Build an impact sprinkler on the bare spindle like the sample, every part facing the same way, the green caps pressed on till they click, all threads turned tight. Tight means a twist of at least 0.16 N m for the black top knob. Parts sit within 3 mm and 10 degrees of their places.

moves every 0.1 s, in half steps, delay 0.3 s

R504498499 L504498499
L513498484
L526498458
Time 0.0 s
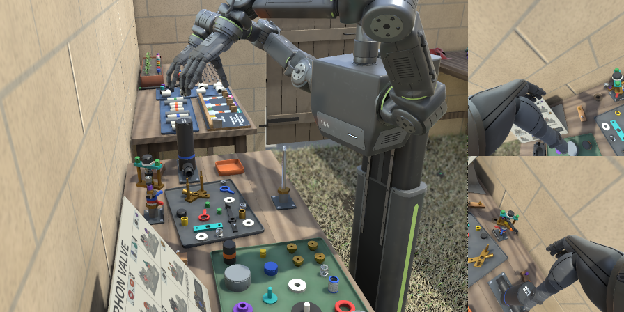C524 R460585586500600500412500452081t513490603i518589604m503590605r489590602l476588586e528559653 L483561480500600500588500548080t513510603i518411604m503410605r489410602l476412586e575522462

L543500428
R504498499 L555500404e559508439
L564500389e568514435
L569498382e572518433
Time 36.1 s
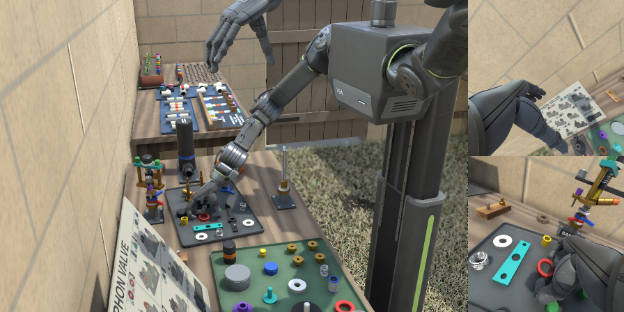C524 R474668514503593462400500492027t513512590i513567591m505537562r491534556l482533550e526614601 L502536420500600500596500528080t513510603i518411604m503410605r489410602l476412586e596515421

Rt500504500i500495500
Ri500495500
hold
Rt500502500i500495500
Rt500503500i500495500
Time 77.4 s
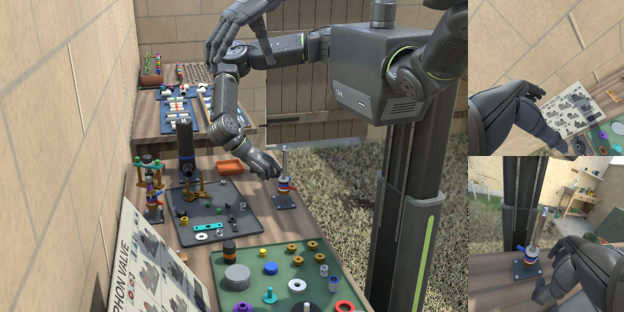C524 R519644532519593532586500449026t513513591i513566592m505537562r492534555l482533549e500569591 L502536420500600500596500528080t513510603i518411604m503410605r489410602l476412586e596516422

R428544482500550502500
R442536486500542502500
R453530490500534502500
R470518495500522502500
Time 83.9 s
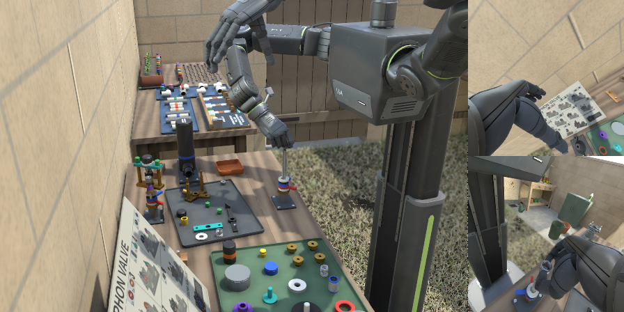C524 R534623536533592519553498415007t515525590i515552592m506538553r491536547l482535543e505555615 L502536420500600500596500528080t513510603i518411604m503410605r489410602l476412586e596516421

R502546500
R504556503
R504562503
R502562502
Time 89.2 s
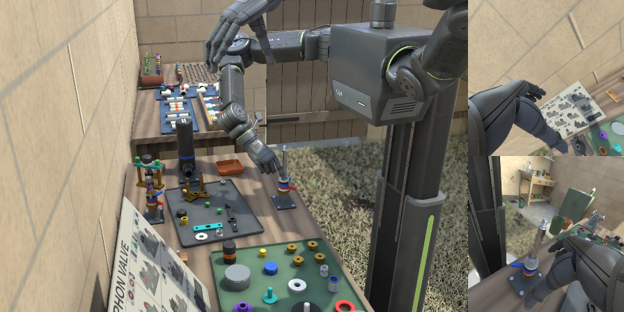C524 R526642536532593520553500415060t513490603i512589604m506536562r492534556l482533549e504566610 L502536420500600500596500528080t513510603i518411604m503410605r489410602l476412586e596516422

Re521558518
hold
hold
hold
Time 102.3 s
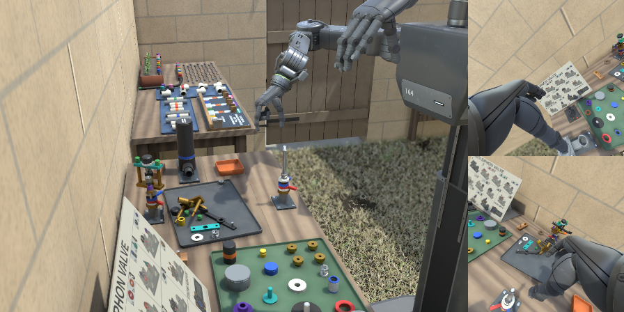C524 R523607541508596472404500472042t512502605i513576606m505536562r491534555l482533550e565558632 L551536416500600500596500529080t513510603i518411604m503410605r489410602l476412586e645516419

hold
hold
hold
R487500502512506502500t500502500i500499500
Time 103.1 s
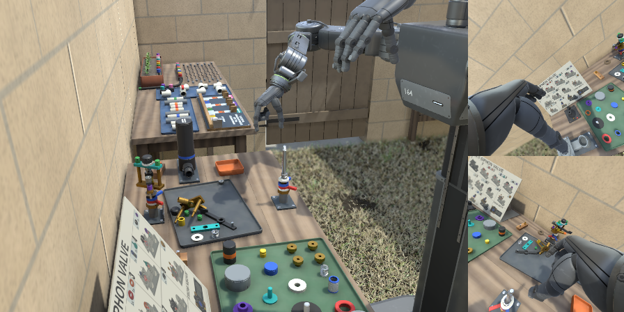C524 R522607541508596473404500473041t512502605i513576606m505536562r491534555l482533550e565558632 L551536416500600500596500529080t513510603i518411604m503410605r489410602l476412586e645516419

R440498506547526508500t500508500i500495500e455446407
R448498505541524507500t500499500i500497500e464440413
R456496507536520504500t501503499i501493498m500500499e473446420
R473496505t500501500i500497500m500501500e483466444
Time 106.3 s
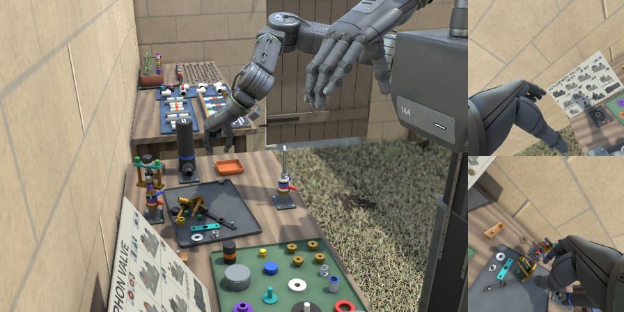C524 R487608501500599516400500498015t513520604i513559605m505537563r492534555l482533550e535545565 L534536373500600500596500529080t513510603i518411604m503410605r489410602l476412586e628516376

hold
hold
R494516501506504501500e494496479
R485534504512508500500e489490458
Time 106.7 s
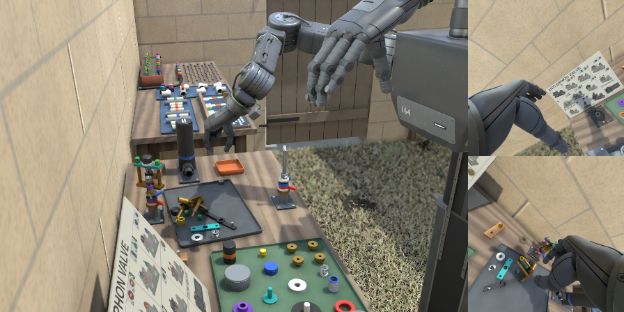C524 R487607502500599516400500498015t513520604i513559605m505537563r492534555l482533550e535545565 L534536374500600500596500529080t513510603i518411604m503410605r489410602l476412586e628516376

R473558505520512499500e484488430
R464574506526514500500e479506411
R454592506533518499500e476534394
R448604507537520498500
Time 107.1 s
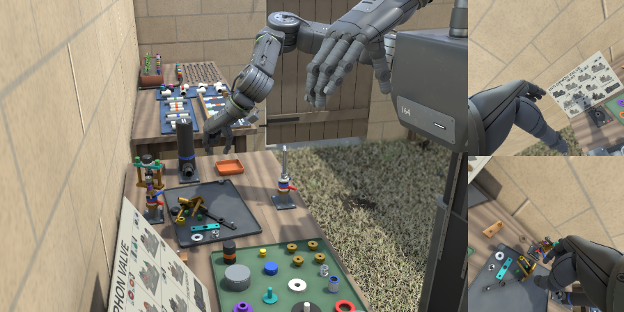C524 R486611502500598520400500501015t513520604i513559605m505537563r492534555l482533550e534544560 L534536374500600500596500529080t513510603i518411604m503410605r489410602l476412586e628516376

R448606507537522496500
R452600508537520496500
R458590507533518498500
R464578506527514498500
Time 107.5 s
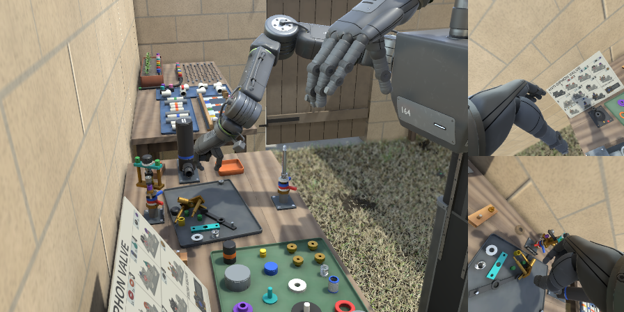C524 R479623503504594535400501510015t513520604i513559605m505537563r492534555l482533550e531548548 L534536374500600500596500529080t513510603i518411604m503410605r489410602l476412586e628516376

R473564505521512497500
R479550506516508499500
R489532506511506498500
hold
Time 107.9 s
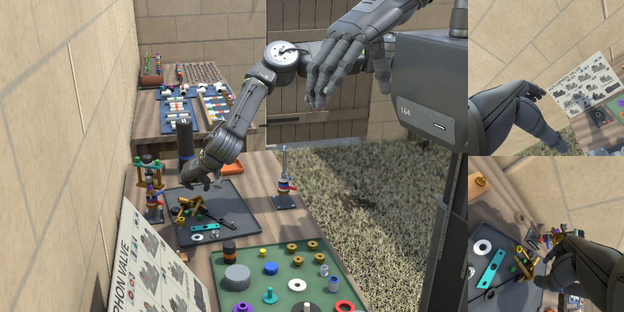C524 R472639505511585551402501520015t513520604i513559605m505537563r492534555l482533550e530562531 L534536374500600500596500529080t513510603i518411604m503410605r489410602l476412586e628516376

hold
hold
R502500502
hold
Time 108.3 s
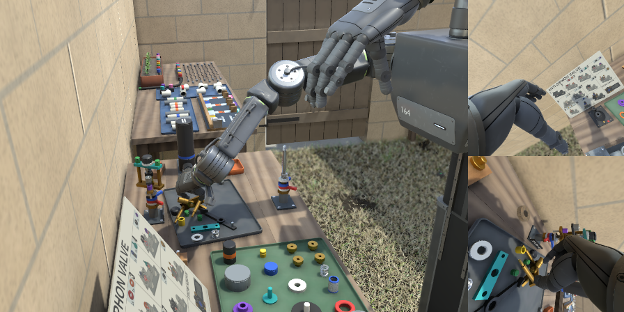C524 R469645505515581557403500524015t513520604i513559605m505537563r492534555l482533550e533572522 L534536374500600500596500529080t513510603i518411604m503410605r489410602l476412586e628516376

hold
hold
R502518513
R500538524
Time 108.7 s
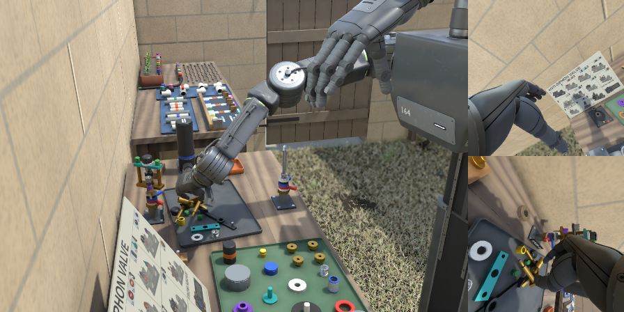C524 R469645505515581557403500525015t513520604i513559605m505537563r492534555l482533550e533572522 L534536374500600500596500529080t513510603i518411604m503410605r489410602l476412586e628516376

R501554533
R500556535500500502500
R502548533
R505538527
R505522519
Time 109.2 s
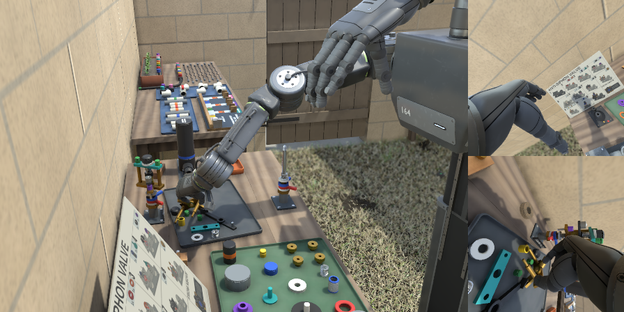C524 R468650508515581557403501525015t513520604i513559605m505537563r492534555l482533550e534576522 L534536374500600500596500529080t513510603i518411604m503410605r489410602l476412586e628516376

hold
hold
hold
hold
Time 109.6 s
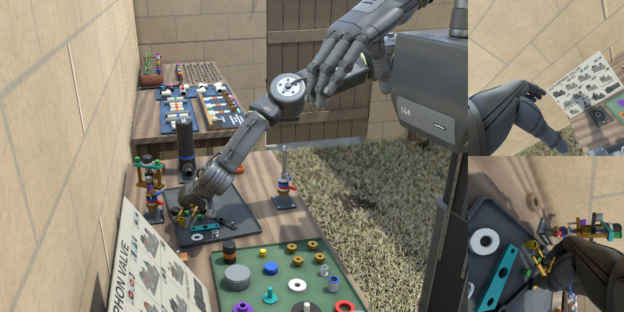C524 R469657512514581557403500525015t513520604i513559605m505537563r492534555l482533550e535580523 L534536374500600500596500529080t513510603i518411604m503410605r489410602l476412586e628516376

hold
R503498505
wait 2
R503498505
hold
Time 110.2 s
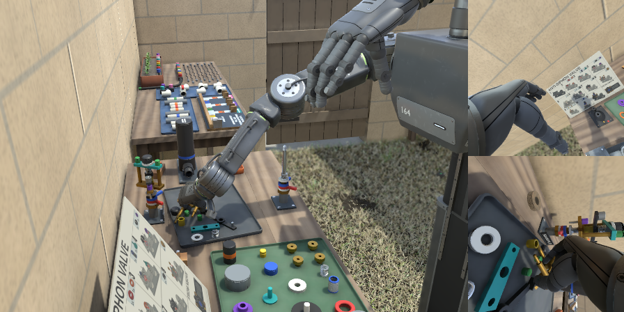C524 R469658512514581557403500525015t513520604i513559605m505537563r492534555l482533550e535581524 L534536374500600500596500529080t513510603i518411604m503410605r489410602l476412586e628516376

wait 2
Rt500503500i500499500
Rt500505500i500497500
R502496502t500505500
Rt500504500i500497500
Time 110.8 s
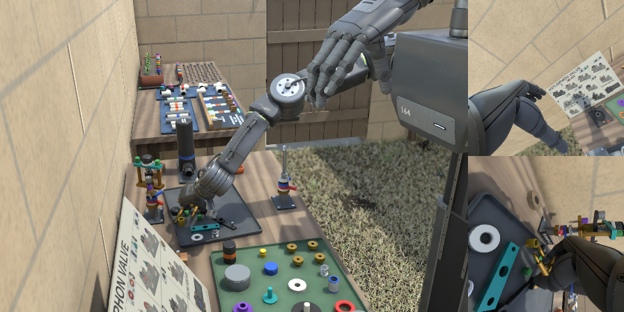C524 R469658513514581557403500525015t513520604i513559605m505537563r492534555l482533550e535580524 L534536374500600500596500529080t513510603i518411604m503410605r489410602l476412586e628516376

Rt500504500i500497500
R504498503t500504500i500497500
Rt500504500i500497500
Rt499504500i500496500
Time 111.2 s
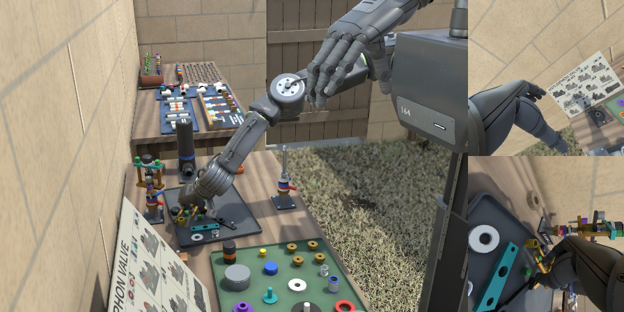C524 R469657512514581557403500525008t513526604i513556605m505537563r492534555l482533550e535580524 L534536374500600500596500529080t513510603i518411604m503410605r489410602l476412586e628516376

Rt499504500
Rt499499500i500496501
Rt500498500i500496501
Ri501495500
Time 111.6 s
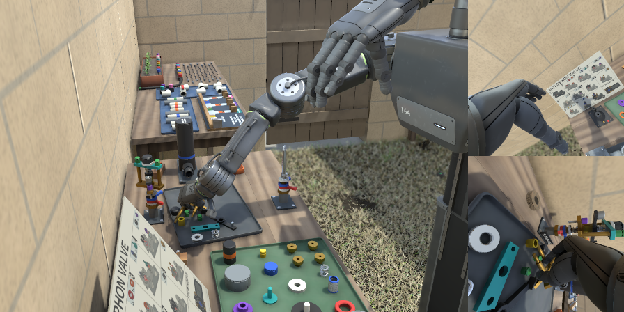C524 R469657512514581557403500525002t513529605i513552605m505537563r492534555l482533550e534580524 L534536374500600500596500529080t513510603i518411604m503410605r489410602l476412586e628516376

Rt501504499i501495498
Rt501512497i502489496m500500498r500500499l501500499
Rt502518494i503484493m500500497r500500497l501500498
Rt502519493i503482492
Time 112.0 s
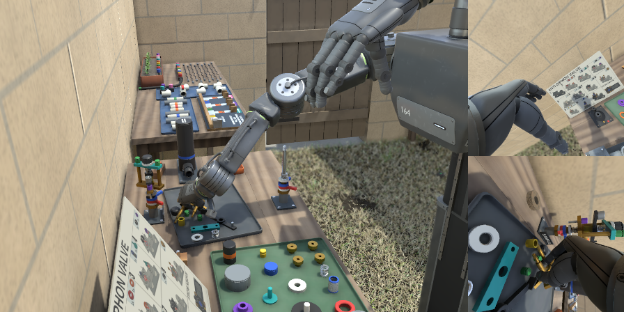C524 R469657513514581557403500525002t513528605i513548606m505537563r492534555l482533550e534580524 L534536374500600500596500529080t513510603i518411604m503410605r489410602l476412586e628516376

Rm500500497l501500498
Rm500500497r500500498l500500498
Rt500512496i500487495r500500498
Rt500507498i499491497m500500497r500500498l500500498
Rr500500498
Rm500500498r500500498l500501498
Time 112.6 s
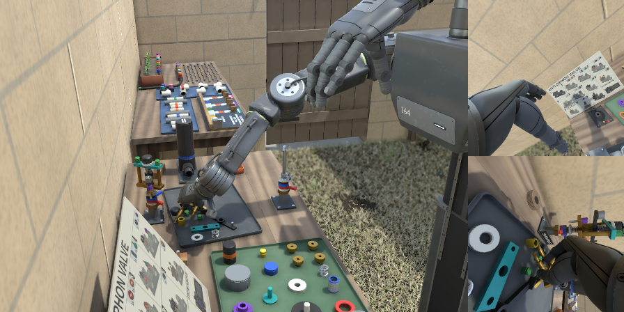C524 R469657513514581557403500525000t513531604i516547606m505537558r492534552l483533547e534580524 L534536374500600500596500529080t513510603i518411604m503410605r489410602l476412586e628516376

Rt502508498m500500498r500501498
R503496505498500502500
R503494509491500503500
R504490511485500504500
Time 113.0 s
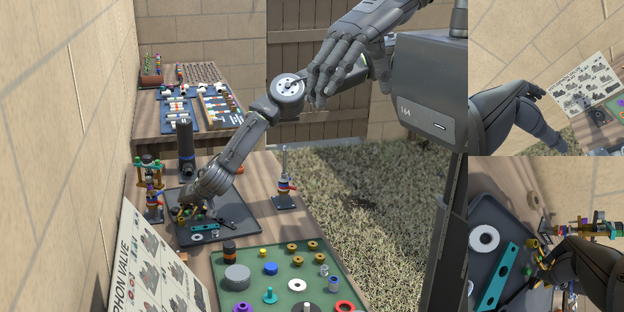C524 R469657512514581557403500525000t512530605i513548606m506537555r492534549l482534545e534580524 L534536374500600500596500529080t513510603i518411604m503410605r489410602l476412586e628516376

R506488513479500505500
R506486515475500506500
R507486517472500507500t501509497m500501499r500501499l500501499
R507484519470500507500t501510496e489462565
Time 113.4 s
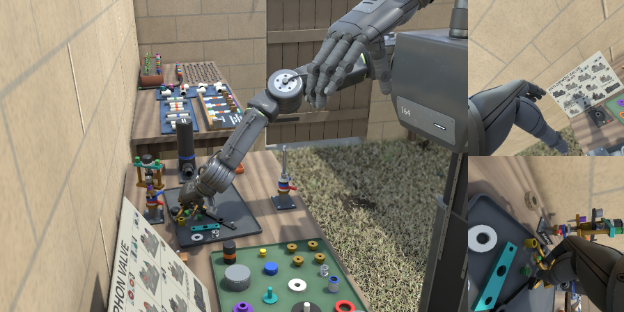C524 R469657513513584553403500525000t513530605i513547606m506537554r492534549l482534544e533578527 L534536374500600500596500529080t513510603i518411604m503410605r489410602l476412586e628516376

R508486522468500509500e494466572
R508484524466500508500t501512496i502488495r499501499e498480581
R508484524464500508500t502513496i503487495e505488588
R508484526462500510500t502515495i503485494
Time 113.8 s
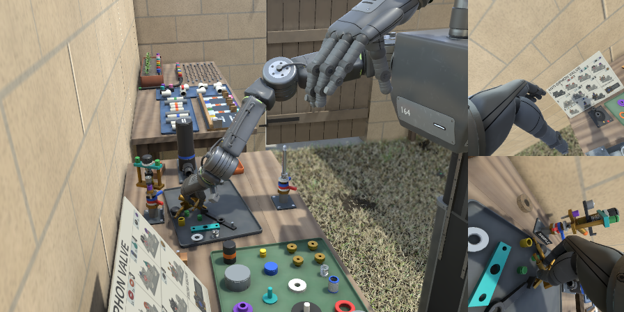C524 R469655515509591540403499524000t513530604i513548606m506538553r492535548l482535543e531572538 L534536374500600500596500529080t513510603i518411604m503410605r489410602l476412586e628516376

R508486526460500509500t503517494i503484493
R509488528460500511500t502518493i502482492
R509488528458500511500t502517493i499482491
R511490530458500511500t502512495i498488494
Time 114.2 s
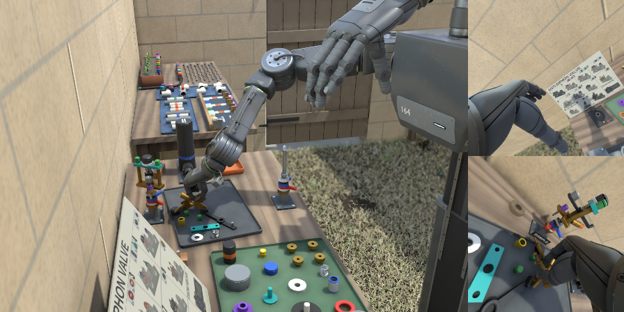C524 R470653518504598520403499524000t513531604i516547606m506538553r491536547l482535543e531569552 L534536374500600500596500529080t513510603i518411604m503410605r489410602l476412586e628516376

R511494532456500511500t505512495l500500499
R511496532456500511500t505512495
R511498532456500511500
R511498532455500513500
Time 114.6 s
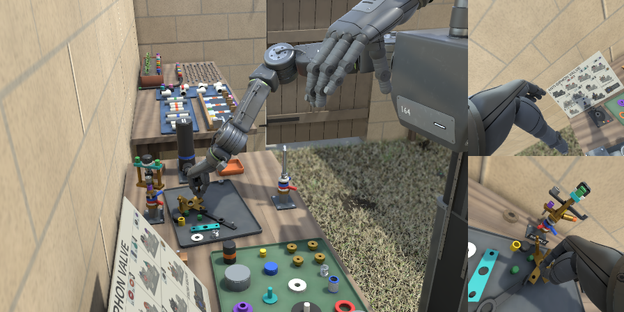C524 R471651522498600497403499525000t509537602i515541603m506538553r491536547l482535543e535568566 L534536374500600500596500529080t513510603i518411604m503410605r489410602l476412586e628516376

R511500532455500513500
R511502532455500513500t505508497i501492496m500500499r500501499
R509504530456500511500t504494502i500502502m500499509r501498509l501498508
R509506530456500511500i500503502
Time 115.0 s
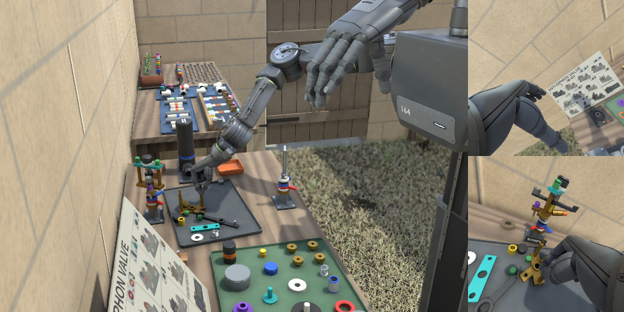C524 R472651526492596473403499525000t509537602i515541604m506538553r491536547l481535542e541570579 L534536374500600500596500529080t513510603i518411604m503410605r489410602l476412586e628516376

R509508530458500511500t504503500i500498499r500498507l501499506
R509510528460500511500t503513496i501490495m499500500r500500499l500500499
R510512526460500511500t503518493i503485492m500500497
R510512526462500510500l501500498
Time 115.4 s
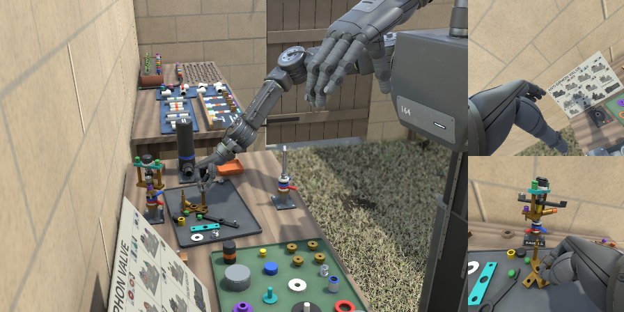C524 R473652530486586450403499525000t512532604i515544605m506537561r492534555l482533549e548574588 L534536374500600500596500529080t513510603i518411604m503410605r489410602l476412586e628516376

R508514524464500510500m500500497r500500498l501501498
R508514524466500508500i503487494m500500497r500500498
R506514521468500509500r500500498l500500498
R506514521470500509500m500500497r500500498l500500498
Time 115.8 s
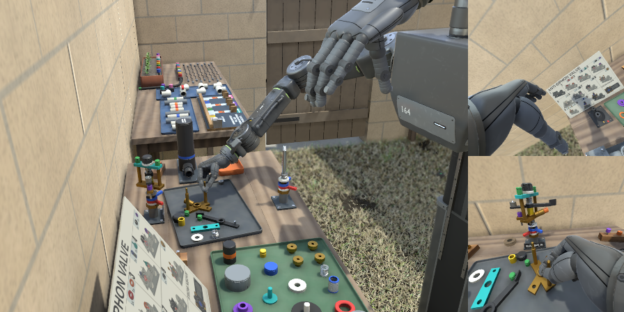C524 R474653533481572433403499525000t511536603i514542604m505537559r492534552l482533547e556582593 L534536374500600500596500529080t513510603i518411604m503410605r489410602l476412586e628516376

R507514519472502507500i503486493r500500498
R505514517474502508500m500500498r500500498l500500498
R506514513477502506500m500501498l500501499
R504510511481502505500r499501499l500501499
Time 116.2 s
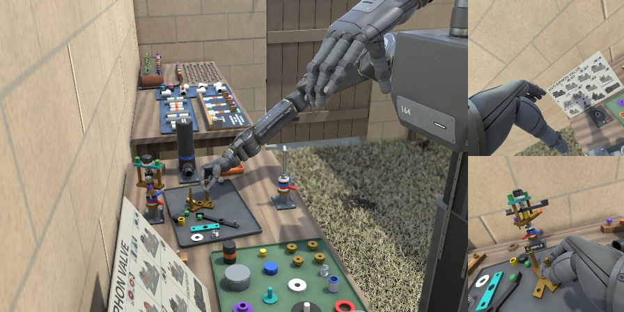C524 R475655536479558421403499525000t510536603i514542604m505537555r492534550l482534545e565595594 L534536374500600500596500529080t513510603i518411604m503410605r489410602l476412586e628516376

R505506507t504509496i502491496
Rt503508497i501493497r500501499l500501499
Rt503505498i501496498r500501499
Ri500495498
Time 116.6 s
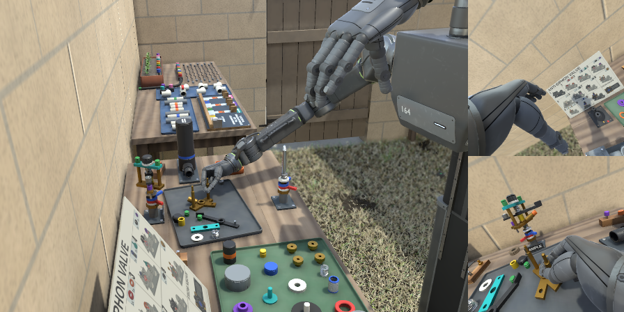C524 R475656538477547415403499526000t510536603i514542604m505538553r492534548l482535543e571604591 L534536374500600500596500529080t513510603i518411604m503410605r489410602l476412586e628516376

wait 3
R500500498l500499501
R501500496
hold
R502498498t503507498i501494498
Rt503509498i502492497r500501500l500501500
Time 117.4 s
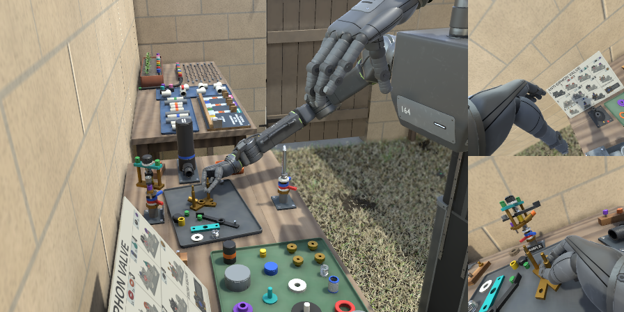C524 R476657538476546414403499526000t511535603i514543604m505538553r492535547l482535543e572606590 L534536374500600500596500529080t513510603i518411604m503410605r489410602l476412586e628516376

Rt503510497i502490496l500501499
Rt503512496i502488495
Rt503512495
Rt503504498i500496498m500499502r500499501l501499502
Rt502488501i498510501m500500505r500497503
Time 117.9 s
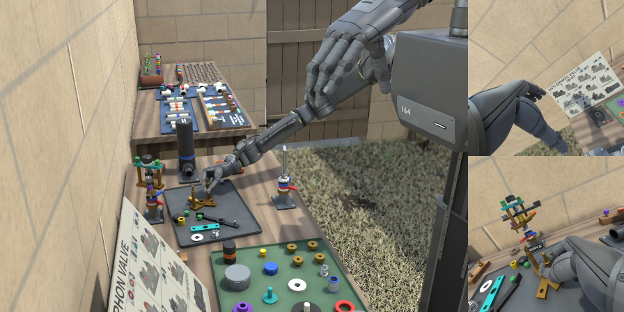C524 R475657537476546414403499526000t511536604i515542605m505538553r492536547l481535543e572606590 L534536374500600500596500529080t513510603i518411604m503410605r489410602l476412586e628516376

Rt502477501i497522501m500499509r500498507l501498506
Ri498522501l500499503
Rt500486500i498515500
Rr500500502l500500501
hold
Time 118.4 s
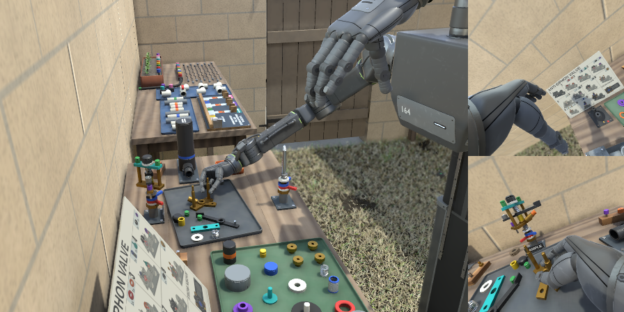C524 R475657537476546414403499526011t512522605i514556606m505537560r492534552l482534547e572606590 L534536374500600500596500529080t513510603i518411604m503410605r489410602l476412586e628516376

Rr500500501
Rl500500501
R502496500l500500501
R503482507
R504462511
R506434515
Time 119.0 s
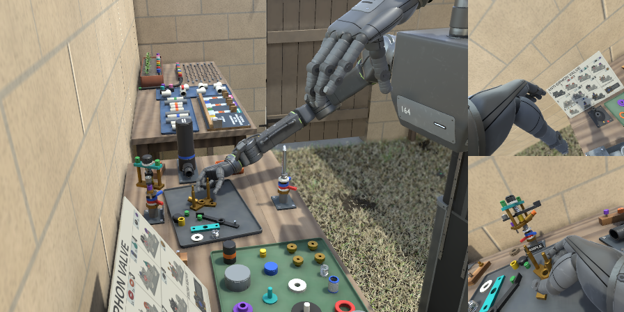C524 R475657537476546414403499526026t512513604i513566605m505537562r492534555l482533549e572606590 L534536374500600500596500529080t513510603i518411604m503410605r489410602l476412586e628516376

R506412513500500498500
R506406501509500497500
R508412489517498495500
R511420482523498494500
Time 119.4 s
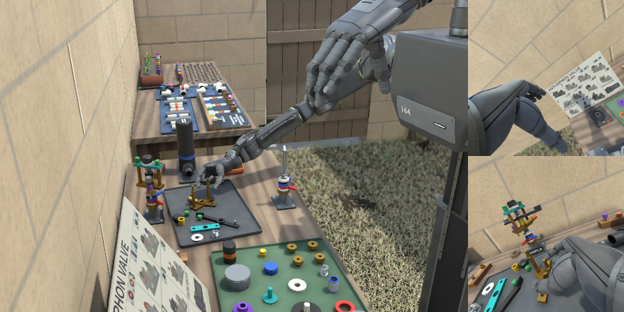C524 R476652539476546414404499526026t512513604i513566605m505537562r492534555l482533549e572602593 L534536374500600500596500529080t513510603i518411604m503410605r489410602l476412586e628516376

R519428475528500493500
R525434470530502491500
R533440463532502489500
R541438450537502488500
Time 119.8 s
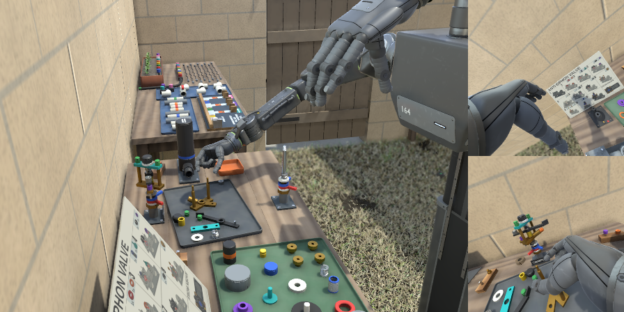C524 R476638537478552418403499525026t512513604i513566605m505537562r492534555l482533549e568585601 L534536374500600500596500529080t513510603i518411604m503410605r489410602l476412586e628516376

R548432435543500487500
R554424422547500486500
R555420414549498484500
R556420412549498484500
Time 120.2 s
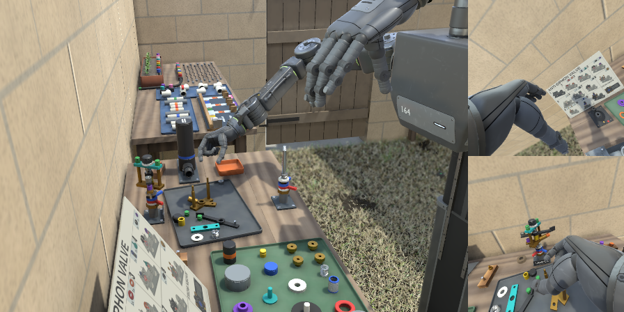C524 R480627532479566428404499527026t512513604i513566605m505537562r492534555l482533549e563569603 L534536374500600500596500529080t513510603i518411604m503410605r489410602l476412586e628516376

R554420412549498486500
R550424419545498487500
R545432427540498489500e432448421
R531448447530498493500
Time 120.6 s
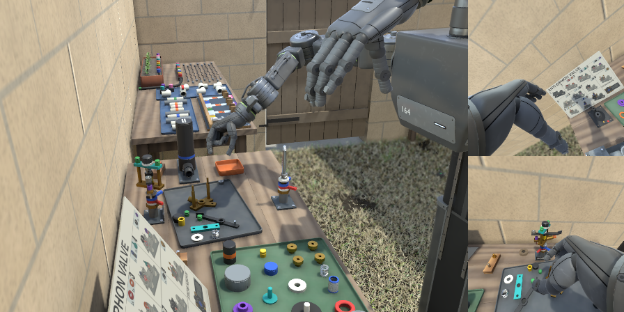C524 R489614518486586451404500528026t512513604i513566605m505537562r492534555l482533549e554561596 L534536374500600500596500529080t513510603i518411604m503410605r489410602l476412586e628516376

R518468469
hold
hold
R502498500500500500500
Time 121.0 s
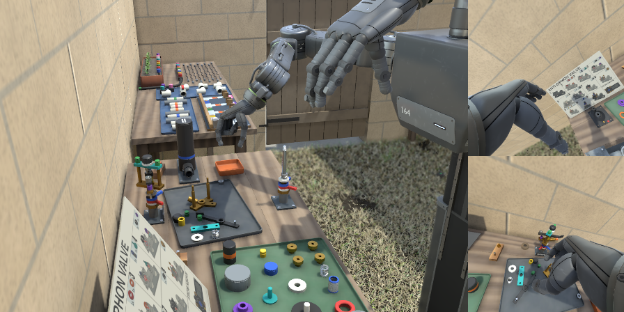C524 R496606509491595469404500527026t512513604i513566605m505537562r492534555l482533549e546555588 L534536374500600500596500529080t513510603i518411604m503410605r489410602l476412586e628516376

hold
hold
B499499500
B497492500
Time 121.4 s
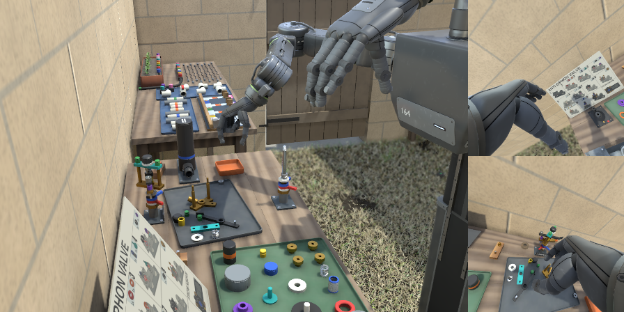C524 R496604507492596472404500527026t512513604i513566605m505537562r492534555l482533549e545553586 L534536374500600500596500529080t513510603i518411604m503410605r489410602l476412586e628516376

B493480500
B488466500
B483456500
B480448499
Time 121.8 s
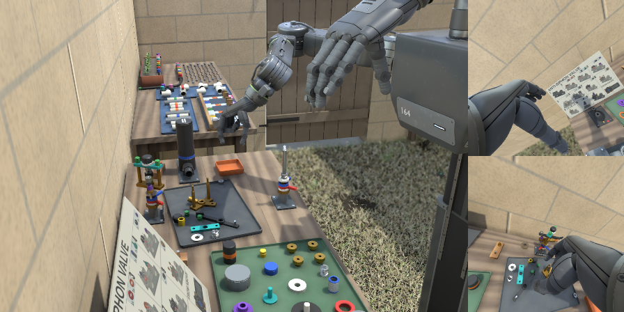C524 R497604507492596472404500527026t512513604i513566605m505537562r492534555l482533549e545553587 L534537374500600501596500529080t513510603i518411604m503410605r489410602l476412586e628516378

B478442499
B477440500
B478442500
B480446500
